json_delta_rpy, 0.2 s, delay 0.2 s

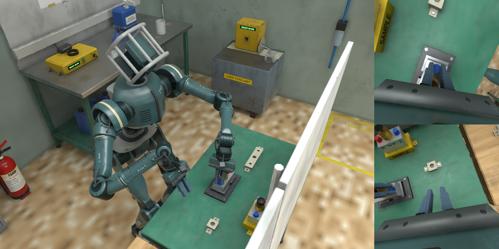R 503 -221 996, 50 1 -87, 2 -100 0, 18. L 549 -39 925, 8 -28 -96, -97 -26 -1, 16. Base. Camera 1034 -831 2007, -50 60 -63, 78 63 -3

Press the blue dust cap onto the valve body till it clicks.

{"left": {"position": {"x": -0.1, "y": -0.1, "z": -3.3}, "grip": 0.00}}
